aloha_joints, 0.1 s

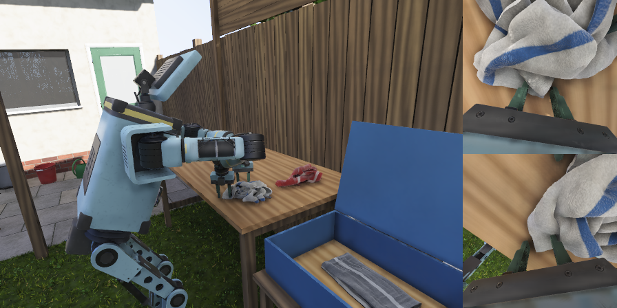R joints 112 21 -110 112 75 -68 42, 406 -41 218, 6 6 -100, 79 -61 1, 42. L joints 105 10 -97 68 88 -75 -60, 556 17 217, -4 -9 -100, -88 48 0, 43. Torso joints 419. Base. Camera -129 -1114 776, 46 84 -28, 87 -50 -6
[1.826, 0.168, -1.684, 1.180, 1.540, -1.316, -1.051, 0.39, 1.958, 0.369, -1.917, 1.949, 1.315, -1.192, 0.728, 0.38, 0.419, 0.000, 0.000, 0.000]

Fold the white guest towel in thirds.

[1.823, 0.163, -1.687, 1.170, 1.541, -1.317, -1.056, 0.33, 1.955, 0.367, -1.920, 1.947, 1.311, -1.188, 0.719, 0.33, 0.419, 0.000, 0.000, 0.000]
